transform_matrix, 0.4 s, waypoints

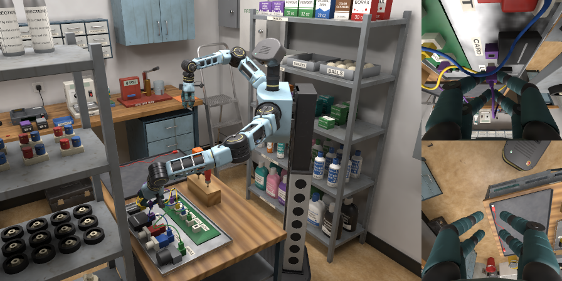R 521 -180 290, 8 4 -100, -44 90 0, 26, tips 18 -21 131, 19 21 131, -19 21 131, -19 -21 131. L 547 513 104, 38 -43 -82, 76 65 1, 10, tips 19 12 130, 19 -14 130, -19 -4 131, -19 5 130. Base. Camera 109 1639 884, 14 -90 -40, -99 -14 -2
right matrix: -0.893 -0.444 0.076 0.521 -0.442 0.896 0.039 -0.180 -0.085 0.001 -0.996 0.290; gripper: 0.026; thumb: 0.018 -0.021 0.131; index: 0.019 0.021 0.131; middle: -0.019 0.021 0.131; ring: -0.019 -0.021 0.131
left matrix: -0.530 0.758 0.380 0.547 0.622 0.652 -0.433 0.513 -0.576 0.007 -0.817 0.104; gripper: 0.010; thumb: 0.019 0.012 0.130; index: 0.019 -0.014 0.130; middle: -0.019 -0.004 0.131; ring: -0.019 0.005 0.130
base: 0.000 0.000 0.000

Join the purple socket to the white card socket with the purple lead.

right matrix: -0.893 -0.444 0.075 0.521 -0.442 0.896 0.040 -0.179 -0.085 0.002 -0.996 0.290
left matrix: -0.530 0.758 0.381 0.548 0.623 0.653 -0.431 0.512 -0.575 0.009 -0.818 0.097; gripper: 0.000; thumb: 0.019 -0.019 0.109; index: 0.019 0.030 0.094; middle: -0.019 0.038 0.088; ring: -0.019 -0.036 0.090
